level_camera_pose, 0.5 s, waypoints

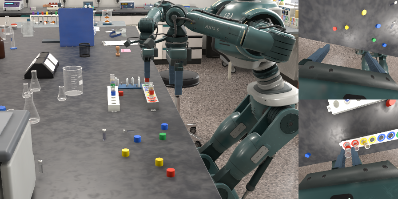R -9 464 1884, 0 100 0, -10 0 100, 19. L 79 360 1327, 0 100 1, -9 -1 100, 110. Base. Camera 613, 0 29 96, 100 0 0
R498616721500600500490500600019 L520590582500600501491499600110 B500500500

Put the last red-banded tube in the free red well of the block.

R504621719500600500490500600011
